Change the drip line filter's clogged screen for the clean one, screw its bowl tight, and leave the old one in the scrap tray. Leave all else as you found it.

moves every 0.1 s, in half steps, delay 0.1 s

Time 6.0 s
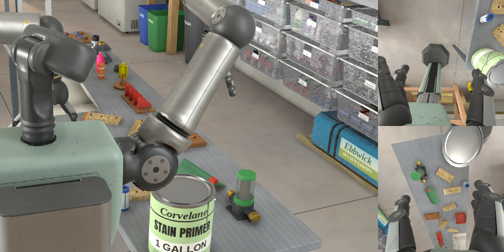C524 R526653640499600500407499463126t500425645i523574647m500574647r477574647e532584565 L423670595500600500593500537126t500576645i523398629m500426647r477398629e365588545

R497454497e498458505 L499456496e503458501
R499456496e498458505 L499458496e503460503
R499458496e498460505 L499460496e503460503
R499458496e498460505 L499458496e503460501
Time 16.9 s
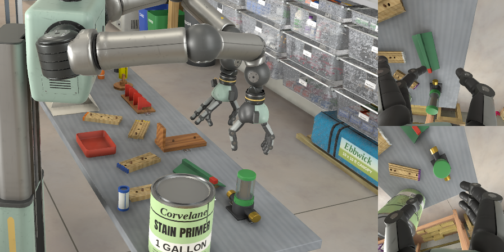C524 R561701654501600499600499506076t500453645i523546646m500546646r477546646e515606600 L543711724494600497592507539060t500540645i523399630m500462647r477397629e495604766

R499556503502502499500
R499534496
R497514497
hold
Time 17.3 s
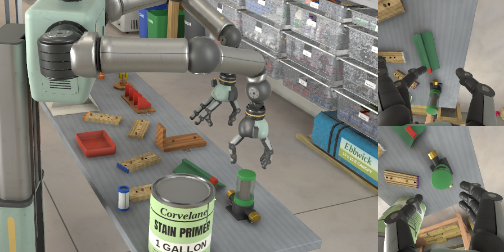C524 R562713657499600500600501504076t500453645i523546646m500546646r477546646e515615605 L543711724494600498592506539060t500540645i523398629m500462647r477397629e495604766

hold
hold
hold
R499498496
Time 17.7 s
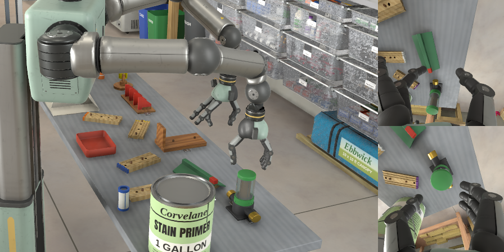C524 R562714657500600500600500504076t500453645i523546646m500546646r477546646e515615605 L543712724494600497592507539060t500540645i523397629m500462647r477397629e495604766

hold
L496496495
hold
hold
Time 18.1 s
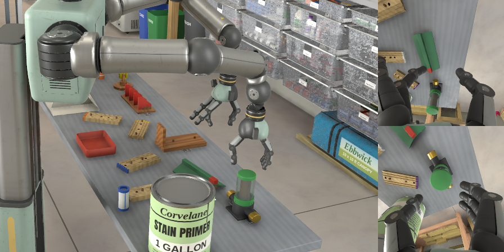C524 R562714657500600500600500504076t500453645i523546646m500546646r477546646e515615605 L543711724494600497592507539060t500540645i523397629m500462647r477397629e495604766

L497496497
hold
hold
R497508503500508500500t500503500i500496500m500496500r500496500
R497518510500516500500t500504500r500495500
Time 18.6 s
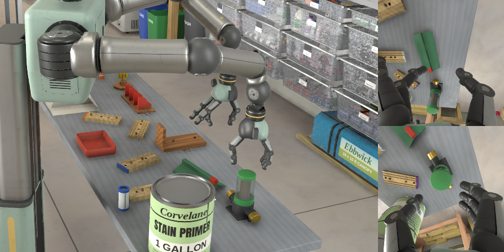C524 R562714657500600500600500504076t500453645i523546646m500546646r477546646e515615605 L543711724494600497592507539060t500540645i523397629m500462647r477397629e495604766

R495534516500526500500i500496500m500496500
R496546520502530499500r500498500e495536535
R497550516502524499500t500512499i500493500m500493500r500493500
R498542505499514498500t500502500i500497500m500497500r500498500
